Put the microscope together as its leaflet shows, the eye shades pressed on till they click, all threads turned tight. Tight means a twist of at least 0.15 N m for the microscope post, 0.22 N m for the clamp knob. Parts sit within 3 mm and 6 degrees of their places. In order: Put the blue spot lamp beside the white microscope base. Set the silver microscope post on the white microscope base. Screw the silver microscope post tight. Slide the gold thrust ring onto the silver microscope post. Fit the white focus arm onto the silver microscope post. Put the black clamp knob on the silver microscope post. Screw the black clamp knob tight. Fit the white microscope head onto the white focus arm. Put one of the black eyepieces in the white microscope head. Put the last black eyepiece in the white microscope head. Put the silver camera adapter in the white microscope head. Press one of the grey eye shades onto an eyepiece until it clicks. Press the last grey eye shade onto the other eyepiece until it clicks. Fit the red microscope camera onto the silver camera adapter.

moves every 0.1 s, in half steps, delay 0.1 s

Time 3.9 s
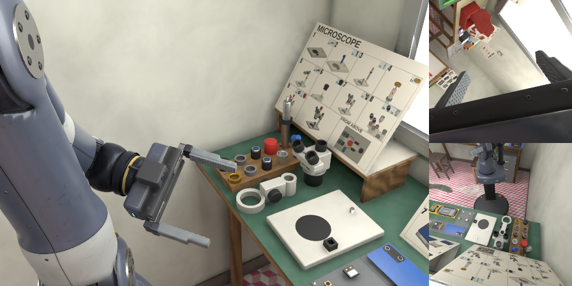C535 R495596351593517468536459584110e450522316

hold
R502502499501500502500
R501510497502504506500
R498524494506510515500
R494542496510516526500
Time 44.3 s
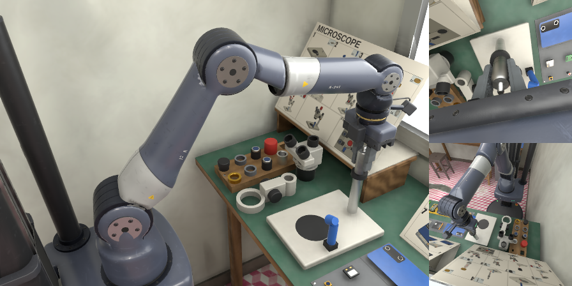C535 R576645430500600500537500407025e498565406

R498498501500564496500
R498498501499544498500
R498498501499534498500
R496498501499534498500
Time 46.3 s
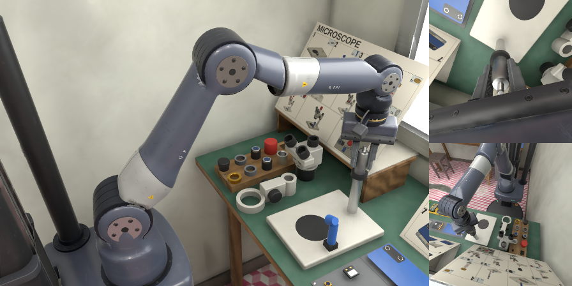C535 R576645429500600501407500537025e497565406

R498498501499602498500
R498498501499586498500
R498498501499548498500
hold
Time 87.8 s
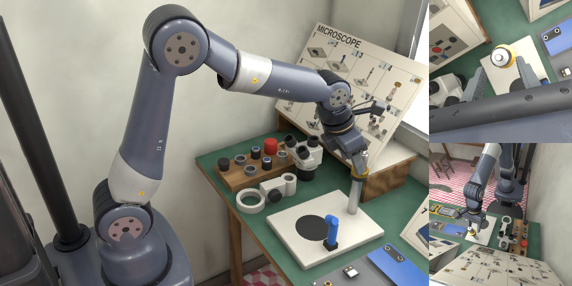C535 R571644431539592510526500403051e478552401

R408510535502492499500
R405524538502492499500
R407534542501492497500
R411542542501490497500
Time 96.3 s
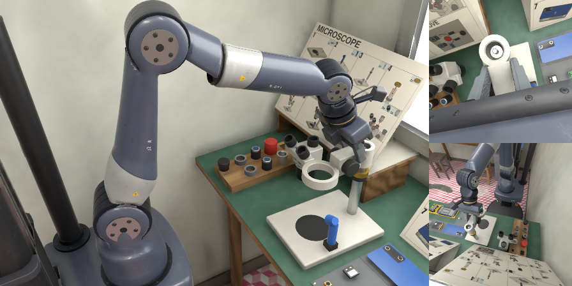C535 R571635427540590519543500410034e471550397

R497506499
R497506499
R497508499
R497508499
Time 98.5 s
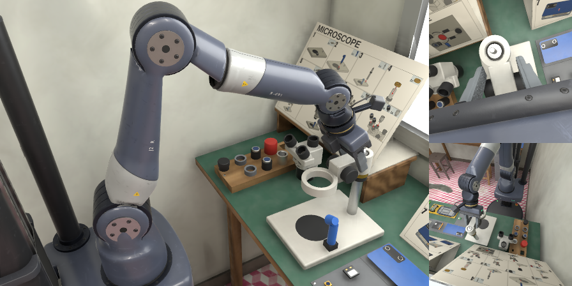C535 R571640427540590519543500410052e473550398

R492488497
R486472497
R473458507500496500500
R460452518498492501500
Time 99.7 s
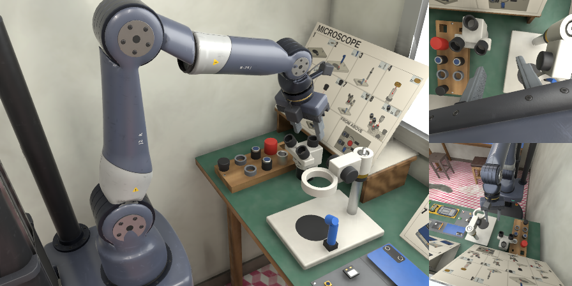C535 R547632448527594522577493436052e460547399

R458518536491466504500
R458520534491466504500
R457520532491466504500
R458520530491466504500
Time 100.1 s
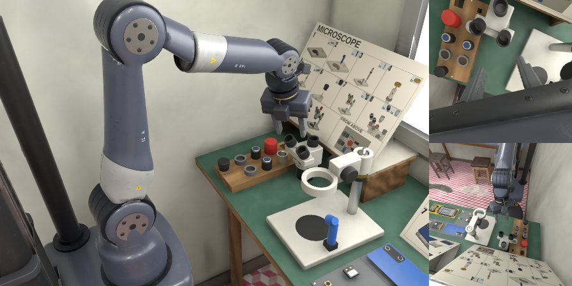C535 R538636456519596521591491459052e460547401

R458522530490464502500
R458522530488464503500
R457522528489466504500
R457522526491466504500
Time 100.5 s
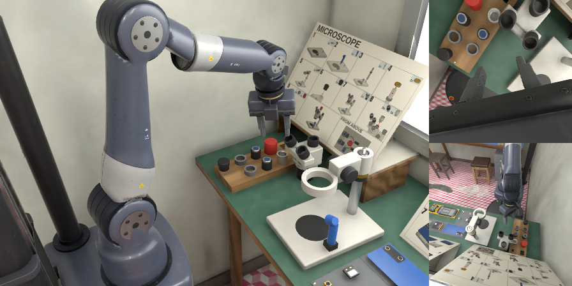C535 R528641463512598516598490485052e461548405

R455524527491466504500
R455524527491466504500
R452526526491466504500
R450528525491464504500
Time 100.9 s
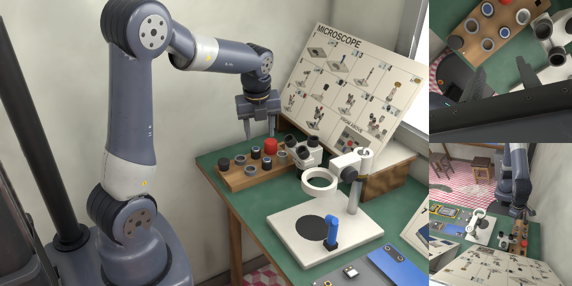C535 R519647469506599512599492512052e462548409

R448532525491466504500
R444536527491466504500
R438542527491466504500
R433548527491468504500
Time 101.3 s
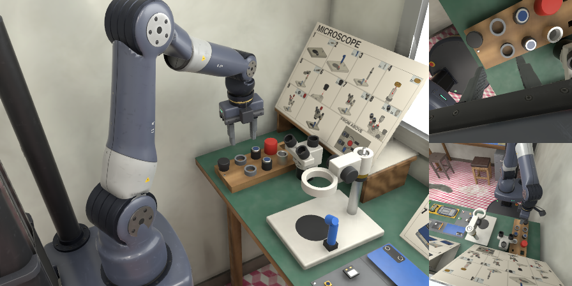C535 R507655475502600505592497538052e462550415

R442550521494478502500
R455548516498490501500
R469540508
R484532504501498502500
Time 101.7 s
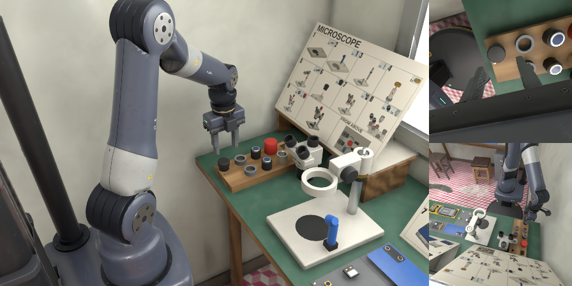C535 R495666480500600501586499550052e462552422

R494518500
hold
hold
R501498497
hold
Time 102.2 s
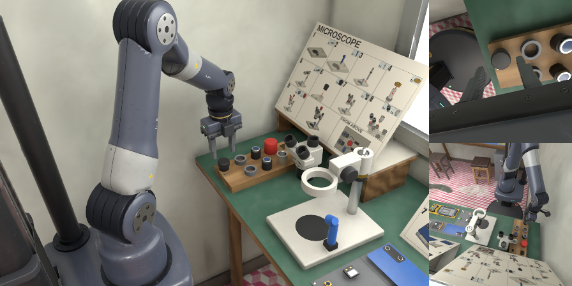C535 R493669480499600501586500551052e462554425

hold
R499516498499500498500
R501532497
R501542497
R501542497
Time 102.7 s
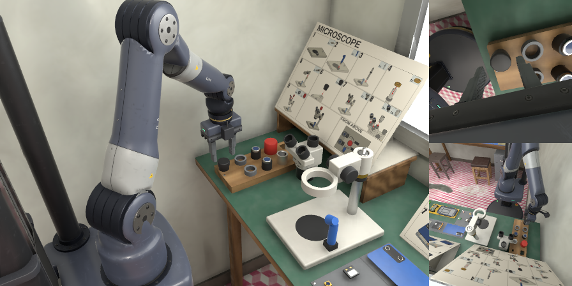C535 R494673480500600501586500551052e463555427

R499534498
R499522498
R499510498
hold
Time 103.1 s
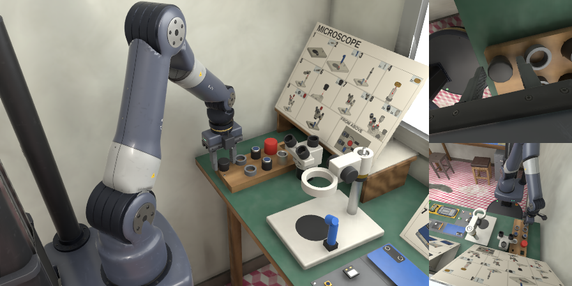C535 R494680480500600500586500551052e466558431

hold
R499498498500500500460
R499500498500500500460
R501500497500500500460
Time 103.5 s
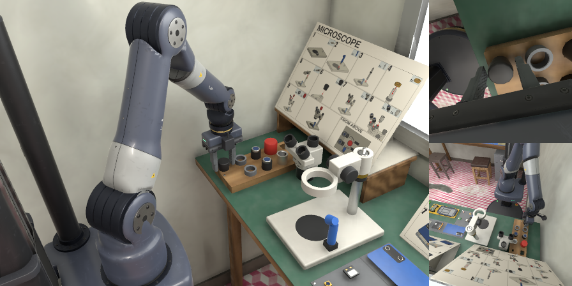C535 R494681480500600500586500551044e466558431

R501498497500500500461
hold
hold
R500492500
R500476500
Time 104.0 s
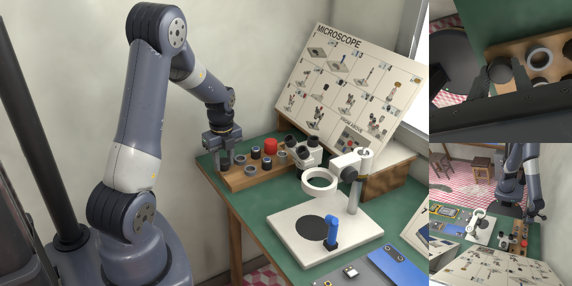C535 R494681480500600500586500551036e466558431

R506460493
R518448486
R534440478500498500500
R547434468500492500500
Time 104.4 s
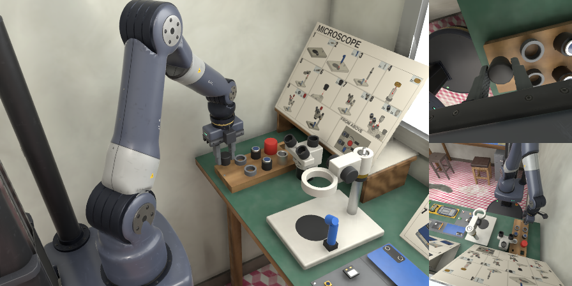C535 R496671479500600501586500551036e464554424

R558434462500488500500
R567436458500486500500
R571440456499482498500
R572442454497480499500
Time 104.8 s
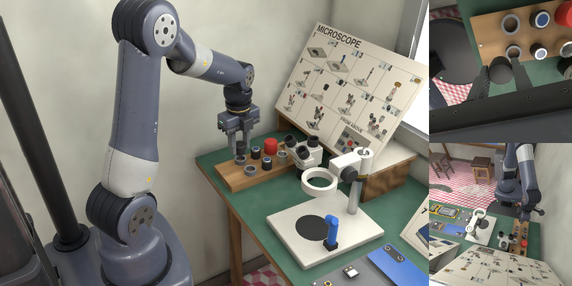C535 R508659471500600501582499558036e464551417

R572446454498478501500
R573448456500478500500
R574448453499478498500
R574450453499476498500
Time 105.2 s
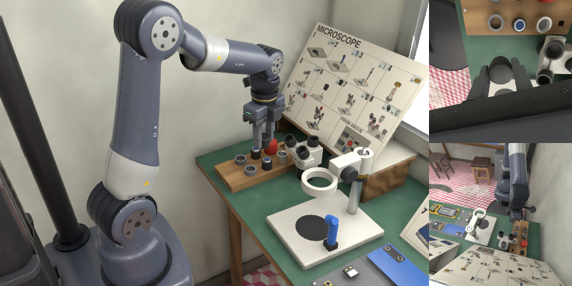C535 R524647462500600501571500570036e467550411

R576452452500476500500
R576454452500476500500
R576456452499478498500
R578456452499478498500
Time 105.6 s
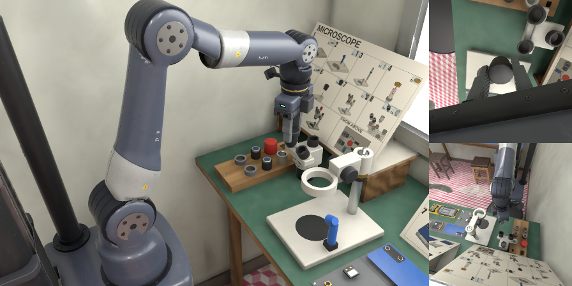C535 R543635450500600501555499583036e473552408

R579460451500480500500
R581462450500482500500
R579466451499484498500
R576472452499486498500
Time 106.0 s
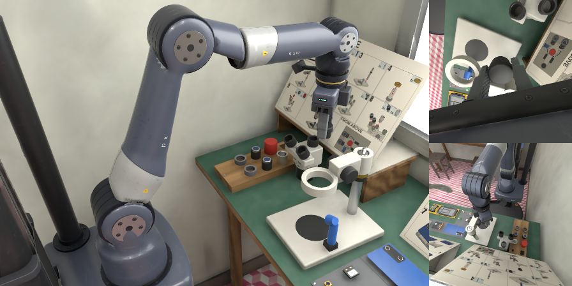C535 R558627441500600501544499590036e481555407

R569484457500490500500
R559500464
R541512473
R520518485499500498500
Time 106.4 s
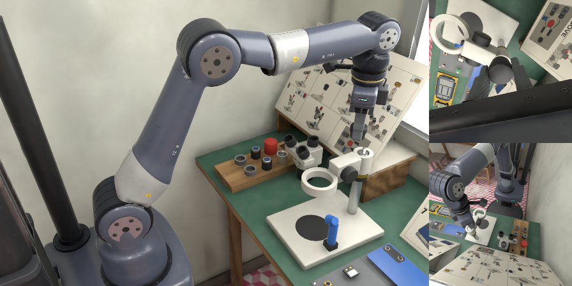C535 R573624431500600501537499593036e492561405

R506516493
R499508498
hold
hold
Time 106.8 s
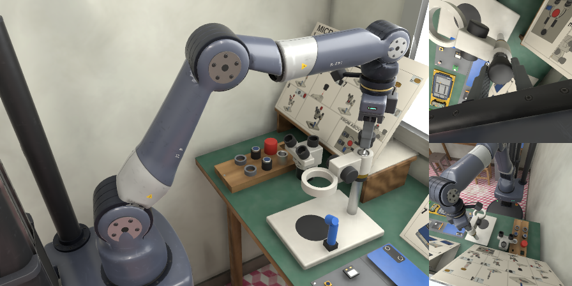C535 R576627430501600500537499593036e494563405

hold
R497502499
R497506499
R498510501501500502500
R500510500
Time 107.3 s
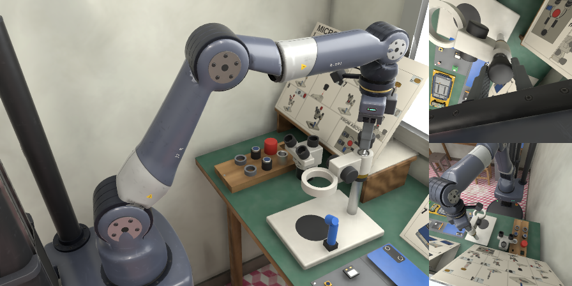C535 R576628430501600501537499593036e494562405

R499510498
R497510499
R497510499
R499506498
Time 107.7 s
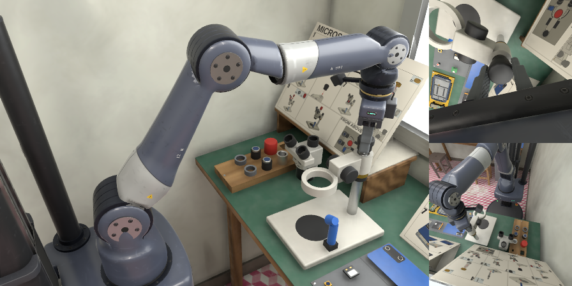C535 R576631430500600501537499593036e495563405

R499504498
R498502501
R500506500
R500508500
hold
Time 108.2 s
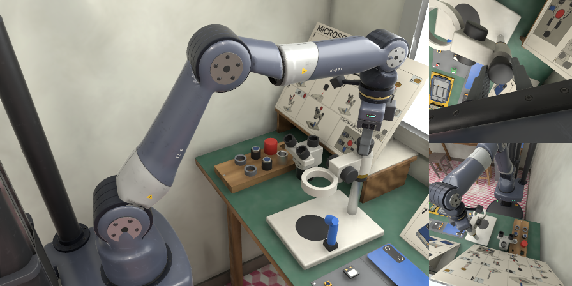C535 R576632430500600501537499593036e495563405

hold
R500508500500544500500
R500508500500586500500
R497508499500600500500
R497506499500602500500
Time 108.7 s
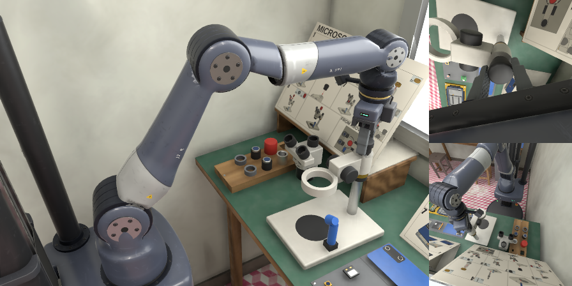C535 R576632430500600501564499577036e495563405

R499506498500604500500
R499506498500598500500
R497506499500576500500
R497506499500550500500
